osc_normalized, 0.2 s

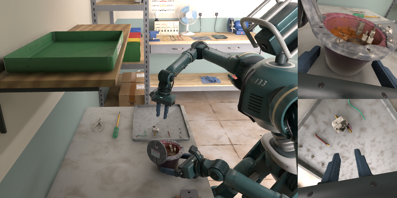R 442 -280 82, 8 -1 -100, 83 -55 8, 30. L 431 52 32, 70 -65 -29, -68 -74 2, 110. Base. Camera 568 956 703, -5 -92 -39, -100 5 -1

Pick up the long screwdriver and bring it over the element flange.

[0.318, -0.048, 0.020, -0.018, -0.051, 0.188, 0.45, -0.147, 0.129, 0.073, 0.068, 0.078, 0.000, -1.00, 0.000, 0.000, 0.000]
